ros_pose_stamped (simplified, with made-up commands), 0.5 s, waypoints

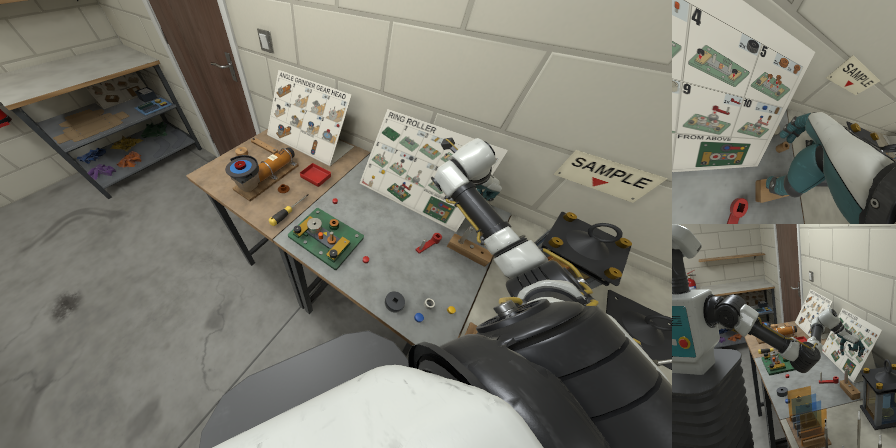R 384 -607 162, 0 -1 -100, 2 -100 1, 63, tips 15 8 124, 23 86 125, 6 86 126, -10 40 66, -21 39 59. Base. Head -22 52. Camera 60 -34 701, 57 -23 -79, -38 -93 0
pose: {position: {x: 0.3838, y: -0.6072, z: 0.1622}, orientation: {x: 1.000, y: 0.010, z: 0.001, w: 0.003}}
gripper: {position: 0.0631}
thumb: {thumb_x: 0.0147, thumb_y: 0.0077, thumb_z: 0.1245}
index: {index_x: 0.0233, index_y: 0.0856, index_z: 0.1253}
middle: {middle_x: 0.0064, middle_y: 0.0860, middle_z: 0.1257}
ring: {ring_x: -0.0098, ring_y: 0.0403, ring_z: 0.0661}
little: {little_x: -0.0213, little_y: 0.0386, little_z: 0.0592}
base: {forward: 0.0000, left: 0.0000, turn_left: 0.000}
head: {pan: -0.385, tilt: 0.908}

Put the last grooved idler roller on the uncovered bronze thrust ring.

pose: {position: {x: 0.3702, y: -0.7204, z: 0.0922}, orientation: {x: 0.990, y: 0.141, z: -0.002, w: 0.002}}
gripper: {position: 0.0630}
thumb: {thumb_x: 0.0147, thumb_y: 0.0080, thumb_z: 0.1245}
index: {index_x: 0.0242, index_y: 0.0870, index_z: 0.1252}
middle: {middle_x: 0.0064, middle_y: 0.0866, middle_z: 0.1254}
ring: {ring_x: -0.0098, ring_y: 0.0403, ring_z: 0.0663}
little: {little_x: -0.0207, little_y: 0.0387, little_z: 0.0586}
